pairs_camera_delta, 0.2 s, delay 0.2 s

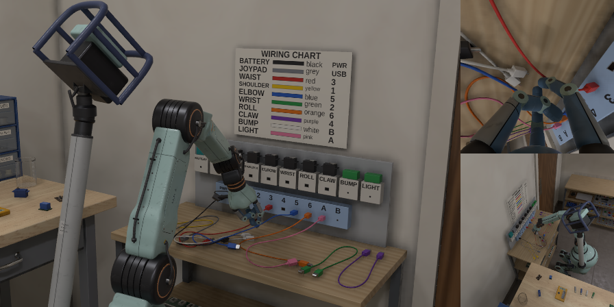R 73 225 1778, 34 82 45, 73 -53 42, 16, tips 0 28 101, 9 5 147, -8 5 147. Base. Camera 652, 1 -98 -22

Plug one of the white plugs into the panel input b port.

position x=+1 y=+27 z=+6 rotation rx=-0.1 ry=+0.5 rz=-0.6 grip=-1 index index_x=+0 index_y=+0 index_z=+0 middle middle_x=+0 middle_y=+0 middle_z=+0 | base forward=+0 left=+0 turn_left=+0.0
